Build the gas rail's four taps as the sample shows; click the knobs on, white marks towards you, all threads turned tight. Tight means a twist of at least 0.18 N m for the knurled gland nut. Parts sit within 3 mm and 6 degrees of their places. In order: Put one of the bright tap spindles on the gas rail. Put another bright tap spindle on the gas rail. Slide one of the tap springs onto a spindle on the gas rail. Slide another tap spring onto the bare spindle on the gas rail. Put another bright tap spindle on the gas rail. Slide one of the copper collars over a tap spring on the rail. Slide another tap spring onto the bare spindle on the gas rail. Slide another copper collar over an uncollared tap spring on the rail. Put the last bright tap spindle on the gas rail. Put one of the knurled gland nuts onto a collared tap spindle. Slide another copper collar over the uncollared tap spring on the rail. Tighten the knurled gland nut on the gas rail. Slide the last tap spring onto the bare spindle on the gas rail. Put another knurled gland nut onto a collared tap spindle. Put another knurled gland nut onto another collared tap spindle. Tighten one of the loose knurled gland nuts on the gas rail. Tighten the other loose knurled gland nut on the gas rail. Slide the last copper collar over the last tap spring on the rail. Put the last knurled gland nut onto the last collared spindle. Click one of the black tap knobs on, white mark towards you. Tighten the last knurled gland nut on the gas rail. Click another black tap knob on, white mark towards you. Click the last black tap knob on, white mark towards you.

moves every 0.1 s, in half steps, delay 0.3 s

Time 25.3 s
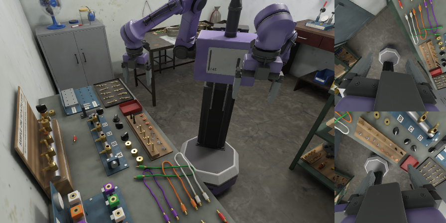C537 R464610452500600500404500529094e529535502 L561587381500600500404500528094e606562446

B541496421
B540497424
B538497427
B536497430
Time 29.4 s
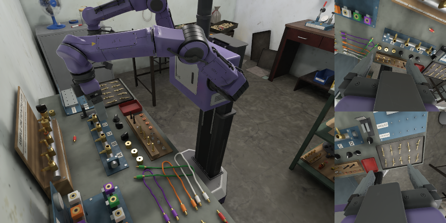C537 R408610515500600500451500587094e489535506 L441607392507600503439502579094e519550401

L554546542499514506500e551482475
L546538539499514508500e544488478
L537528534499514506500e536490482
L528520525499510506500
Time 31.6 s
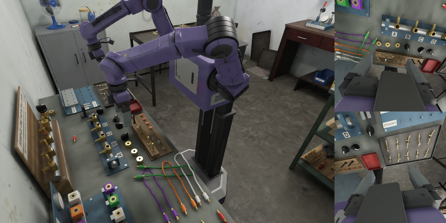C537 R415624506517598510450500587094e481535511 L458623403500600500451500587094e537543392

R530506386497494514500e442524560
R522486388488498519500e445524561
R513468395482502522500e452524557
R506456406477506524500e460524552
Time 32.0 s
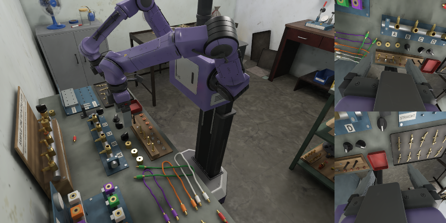C537 R422633489521596519446495584094e470538521 L458623403500600500451500587094e537543392

R500452420478508522500e469522545
R498456438478508518500e476518538
R498466458483508512500e483512526
R498480478e490508517
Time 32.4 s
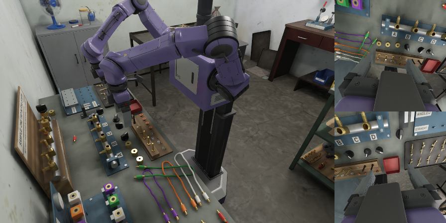C537 R425629471509599511447495584094e462542530 L458623403500600500451500587094e537543392

hold
hold
hold
L510514503500500500460
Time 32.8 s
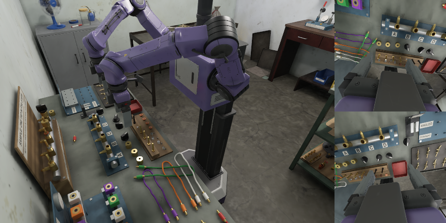C537 R425623462500600501451500587094e459544535 L458623403500600500451500587094e537543392

L521532508502500500460
L539556516502500500460
L552572521500500500461
L564584525e515500489
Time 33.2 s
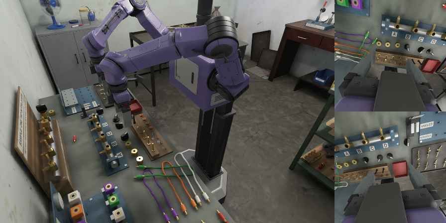C537 R425623462500600500451500587094e458545535 L458623403500600500451500587092e537543392

L568588527
L566588527
L560584524
L546568519
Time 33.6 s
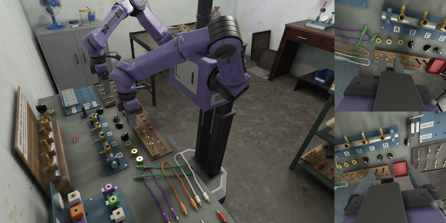C537 R425623462500600500451500587094e458545535 L466634406500600500451500587022e539542390

L531550511
L516530506
L510516503
L504508502
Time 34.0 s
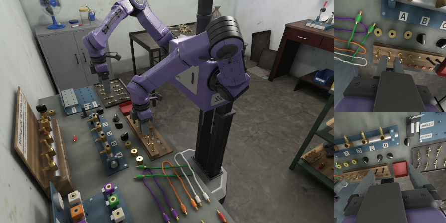C537 R425623462500600500451500587094e458545535 L476649411500600500451500587022e539543390

hold
hold
hold
hold
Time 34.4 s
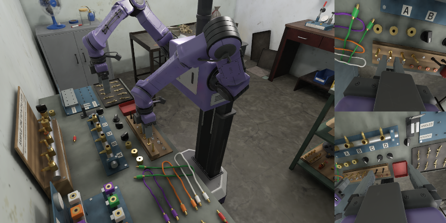C537 R425623462500600500451500587094e458545535 L478653411500600500451500587022e538543391

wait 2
L502514502
L504528504502498500500e483512494
L504540504e476516496
L502540502e474516497
L500532500500500500500e478512502
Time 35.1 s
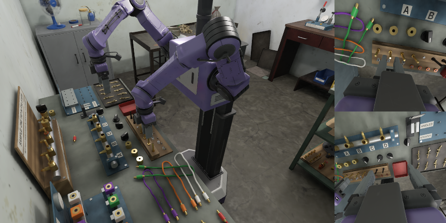C537 R425623462500600500451500587094e458545535 L479654412500600500451500587022e538543391

L500522500
hold
hold
hold
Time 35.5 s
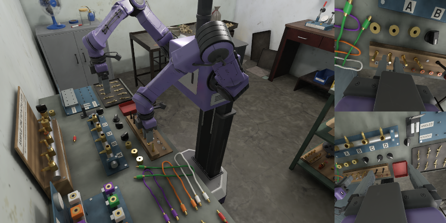C537 R425623462500600500451500587094e458545535 L479661412500600501450500587022e534545390

hold
L500500500500500500478
hold
hold
hold
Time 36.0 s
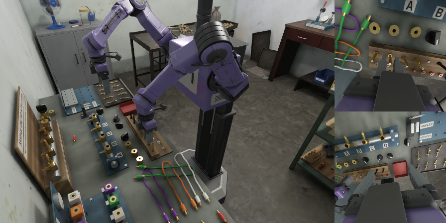C537 R425623462500600500451500587094e458545535 L479662412500600501450500587022e533546391

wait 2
L500488500
R504502496500500502460 L500472500
R520512486500500502460 L500456500
R539526474500500500460 L496446500
R565542454500500500464 L469444487
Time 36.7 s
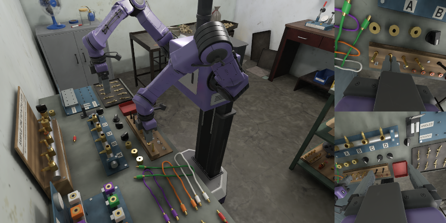C537 R425623462500600500451500587094e458545535 L479661412500600500450500587006e533546391

R585554440 L438444474e497510490
R598560430 L409446463e477520488
R600562426 L396448457e463526492
R602562426 L390450454e452530499
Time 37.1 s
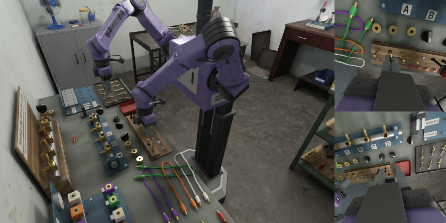C537 R430626458500600500451500587021e459544532 L478653412500600500450500587006e537543390

R604564428 L390454456e445534504
R604566428 L388462456e437540508
R598566430 L392472457e433546509
R578556444 L411488465
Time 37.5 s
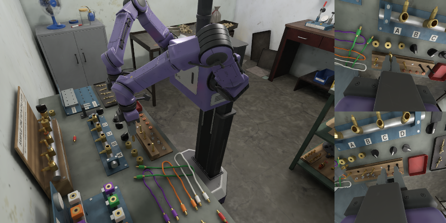C537 R447637446499600500451499587022e462543519 L461644405501600501450500587006e532547389

R556546460 L436502473
R535528475 L461506486
R519516488 L481504494
L492502499
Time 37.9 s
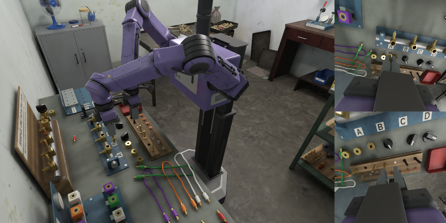C537 R463648434499600501451499587022e467546503 L443638398501600501450500587006e521555390

hold
R500500500500498500500
hold
L500500500
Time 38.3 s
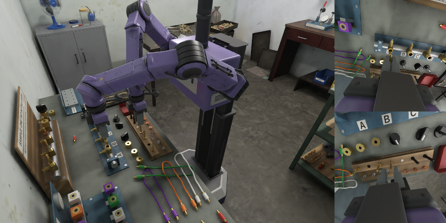C537 R468652431500600500451500587022e469548499 L438639396500600501450500587006e517558391

hold
hold
R502516504e490508499 L500508500
R501534506498502498500e489514493 L502516502
R501546506e489518487 L502520502
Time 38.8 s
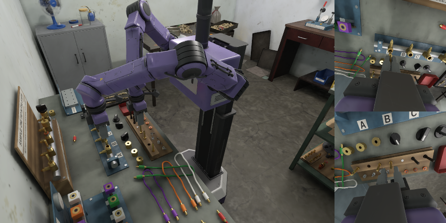C537 R468652431500600500450500587022e469548499 L438639396500600500450500587006e517558391

R500546504e496518481 L500518502
R502534500e498514484 L500512500
R502524500e499512488
R500512500e499506494
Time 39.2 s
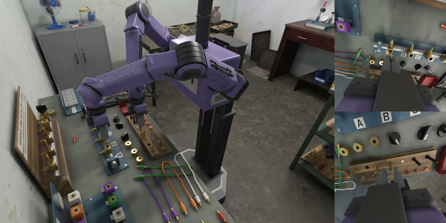C537 R468656432500600500451501587022e467549498 L438642396500600501450500587006e517559391

Re500504496
hold
hold
hold
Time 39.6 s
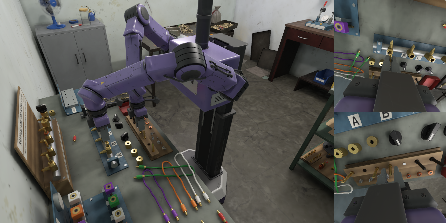C537 R468661432501600500451501587022e467552496 L438643396500600500450500587006e516560391

R500500500500500500478
hold
hold
hold
hold
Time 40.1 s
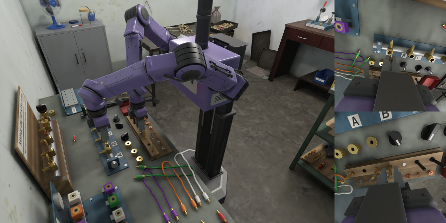C537 R468662432501600499451501587010e467552496 L438643396500600500450500587006e516559391

hold
R500486500 L500510500
R500472500 L500518500
R500456500 L500526500
R496446502 L500526500
R467442511e488484537 L502524500
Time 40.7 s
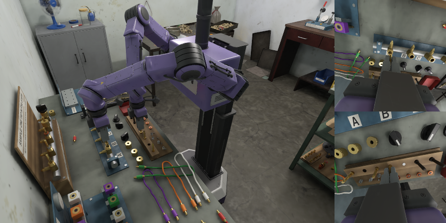C537 R468661432501600499451501587006e467551496 L438644396500600500450500587006e516560391

R430442519e473490549 L500518500
R397448528e458500554
R378456532e456506554 L498504502500500500516
R370464535e455514548
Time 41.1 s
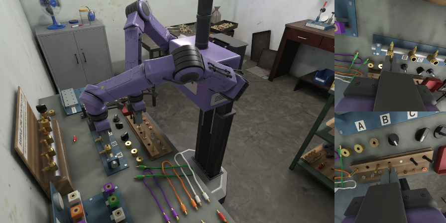C537 R465652433500600499451501587006e467548500 L438648396500600501450500587006e515561391

R368470535e457518542 L500500500
R368474535502500502500e458522538 L502488498
R368478535e461528530 L502478500
R368480535 L500466500
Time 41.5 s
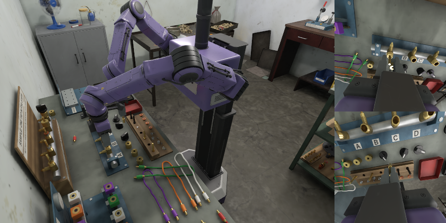C537 R444644438501600499451501587006e460549510 L438649396500600500450500587022e515562391

R372484535 L506458505
R394490529 L530452519500504500500
R423496522 L560450538500506500500e555446498
R457498512 L589452557500508500500e571436497
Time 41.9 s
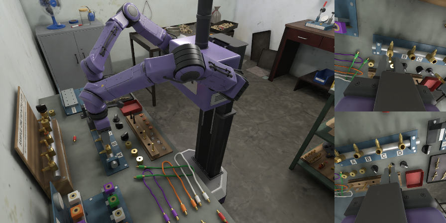C537 R422640444501600500451500587006e453553515 L438645396500600501450499587022e516560391

R479498506 L604456567500508498500e580436500
R492498501 L611468572500508498500e580440504
L613482572500508498500e578448506
L611506572500508498500e570458507
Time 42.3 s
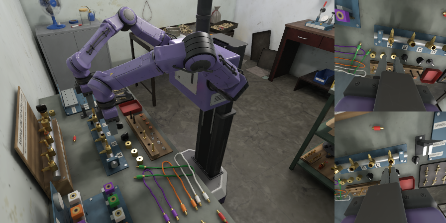C537 R409640448501600500451500587006e449558517 L448637402499600500453499588022e524552391

L609528572500508498500e554468508
L598560562500508498500
L581584553502510498500
L558606538502510498500
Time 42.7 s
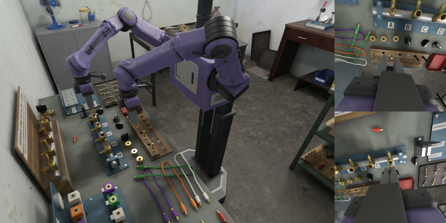C537 R408639448500600500451500587006e448558516 L467635415499600500457500590022e537543392

L540614526502510498500
L523600514500508500500e444524512
L513576509500506500500
L506544505500504500500
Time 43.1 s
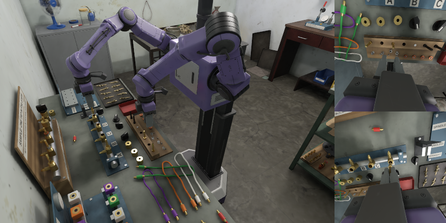C537 R408639448500600500451500587006e448558516 L480649423500600500463500593022e539541394

L502524502
L500510500
hold
hold
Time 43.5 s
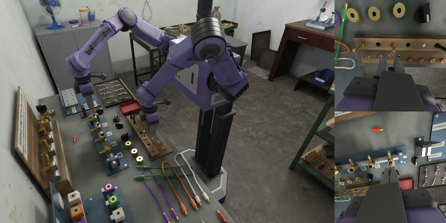C537 R408639448500600500451500587006e448558516 L482662425501600500466500594022e530544396

hold
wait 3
R500508502 L504516502
R502516504 L505534507
R502522504 L505546507
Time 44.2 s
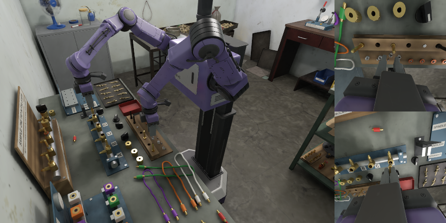C537 R408639448500600500451500587006e448558516 L482663425501600500466500594022e529545396

R500520502 L504546504
L500536500
R500506500 L500526500
hold
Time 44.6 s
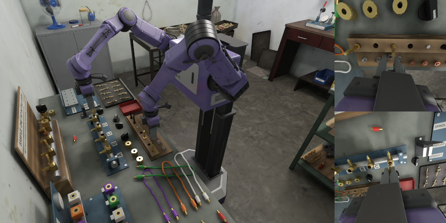C537 R408642448500600500451500587006e448559516 L482668425501600500466500594022e526546398

L502506500
hold
hold
hold
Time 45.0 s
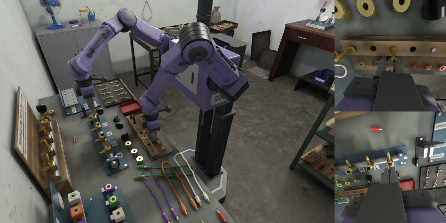C537 R408643448500600500451500587006e448559516 L482672425501600500466500594022e522548399

L500498500500502502478
hold
L500500500
hold
hold
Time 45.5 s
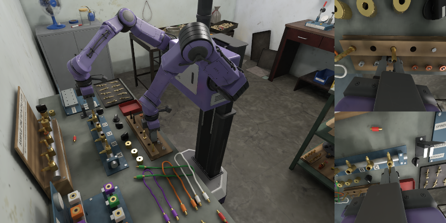C537 R408643448500600500451500587006e448559516 L483673425500600500466500594017e522548399

hold
R500510500 L500484500
R502520500 L500464500e526488483
R502526500 L498432498500496500500
R502526500 L494408495500494498500
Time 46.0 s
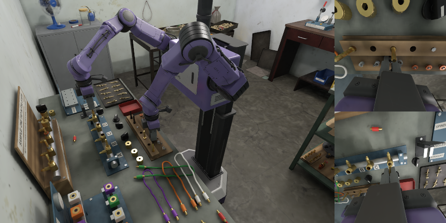C537 R408643448500600500451500587006e448559516 L483673425500600500467500594011e522548400

R500522500 L487390491500494498500
R500516500 L477382486500494498500e571476475
R500510500 L462384476500492500500e559484478
R500504500500500500516 L449388467500492500500
